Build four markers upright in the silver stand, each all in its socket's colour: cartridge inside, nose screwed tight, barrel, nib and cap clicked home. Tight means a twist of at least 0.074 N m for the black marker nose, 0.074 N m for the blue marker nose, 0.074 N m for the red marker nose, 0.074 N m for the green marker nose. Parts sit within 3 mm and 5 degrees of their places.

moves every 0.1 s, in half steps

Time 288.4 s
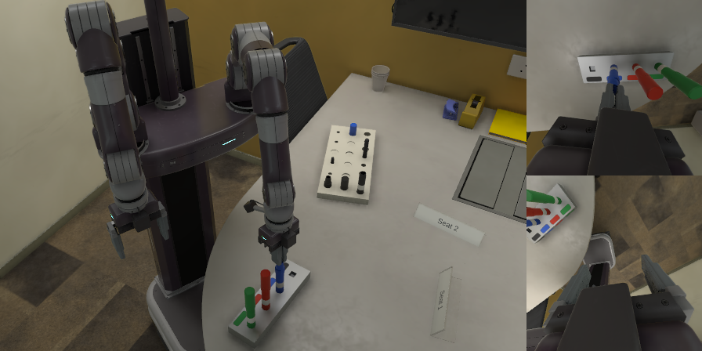C541 R431719445500600500416500446094e419606484 L508757464501600499425500434007e501641500

L501500504
L501500504501500502519
L501500504500500500500
hold
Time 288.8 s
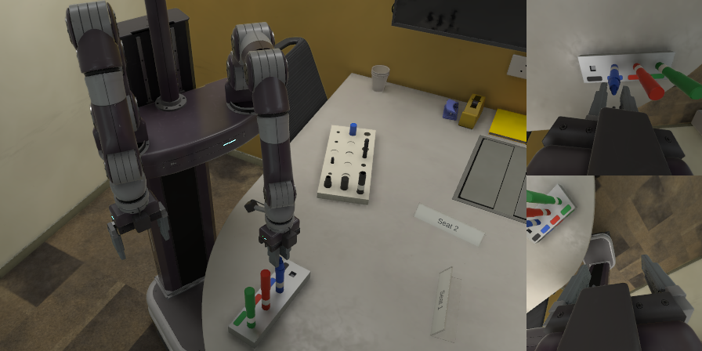C541 R431719444500600500416500446094e419606484 L508757465500600500425500434026e501641501

hold
L501496502500500500516
L501488502500498500500
L502476503500494500500
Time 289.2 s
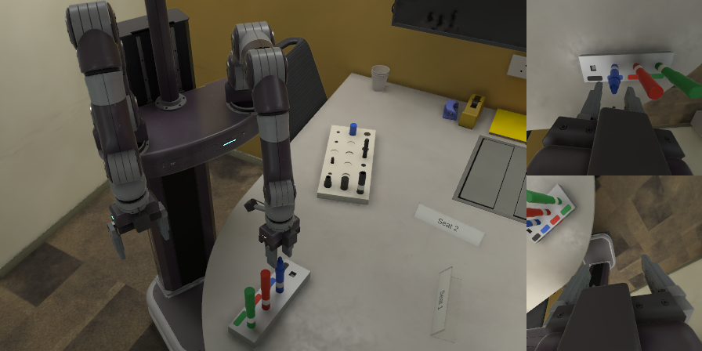C541 R431719444500600500416500446094e418606484 L508756465500600500426500433042e501640501

L512462511500490500500
L527456525500486500500
L553466546500486500500
L575486565500486500500
